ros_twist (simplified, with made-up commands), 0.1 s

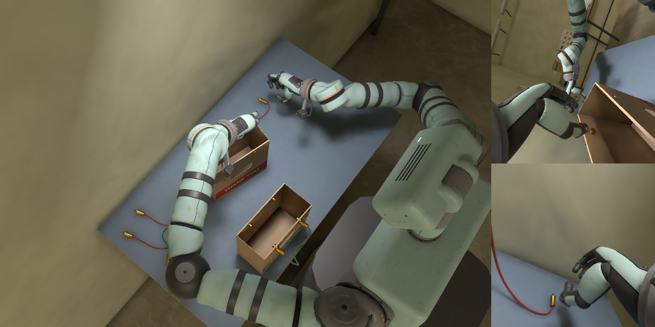R 548 -231 114, 44 22 -87, 88 -28 38, 11, tips 14 23 90, 14 56 91, 5 37 62. L 512 -44 218, 26 -30 -92, 31 93 -21, 31, tips 13 -17 105, 17 -62 106, 4 -61 105. Base. Camera 172 406 1310, 23 -31 -92, -80 -60 0

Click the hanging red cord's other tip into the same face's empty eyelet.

right_twist: {linear: {x: 0.013, y: -0.013, z: -0.040}, angular: {x: 0.01, y: 0.20, z: -0.69}}
right_gripper: {position: 0.012}
right_thumb: {thumb_x: 0.000, thumb_y: 0.000, thumb_z: 0.000}
right_index: {index_x: 0.000, index_y: 0.000, index_z: 0.000}
right_middle: {middle_x: 0.000, middle_y: 0.000, middle_z: 0.000}
left_twist: {linear: {x: 0.000, y: 0.000, z: 0.000}, angular: {x: 0.00, y: 0.00, z: 0.00}}
left_gripper: {position: 0.032}
left_thumb: {thumb_x: 0.000, thumb_y: 0.000, thumb_z: 0.000}
left_index: {index_x: 0.000, index_y: 0.000, index_z: 0.000}
left_middle: {middle_x: 0.000, middle_y: 0.000, middle_z: 0.000}
cmd_vel: {linear: {x: 0.000, y: 0.000}, angular: {z: 0.00}}
